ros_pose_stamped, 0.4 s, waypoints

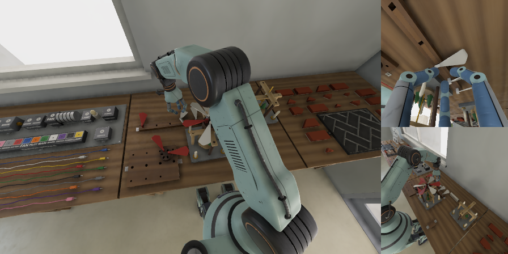R 500 198 96, -16 -20 -97, 52 -85 9, 26, tips 0 -21 146, 18 11 147, -17 11 147. Base. Camera 41 200 671, 51 -7 -86, -15 -99 0
pose: {position: {x: 0.4997, y: 0.1977, z: 0.0961}, orientation: {x: 0.956, y: 0.265, z: -0.103, w: 0.075}}
gripper: {position: 0.0257}
thumb: {thumb_x: 0.0000, thumb_y: -0.0213, thumb_z: 0.1462}
index: {index_x: 0.0175, index_y: 0.0113, index_z: 0.1471}
middle: {middle_x: -0.0173, middle_y: 0.0110, middle_z: 0.1468}
base: {forward: 0.0000, left: 0.0000, turn_left: 0.000}

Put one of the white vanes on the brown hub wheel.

pose: {position: {x: 0.4904, y: 0.2078, z: 0.0885}, orientation: {x: 0.840, y: 0.482, z: -0.231, w: 0.095}}
gripper: {position: 0.0249}
thumb: {thumb_x: 0.0000, thumb_y: -0.0209, thumb_z: 0.1463}
index: {index_x: 0.0175, index_y: 0.0103, index_z: 0.1471}
middle: {middle_x: -0.0177, middle_y: 0.0100, middle_z: 0.1466}
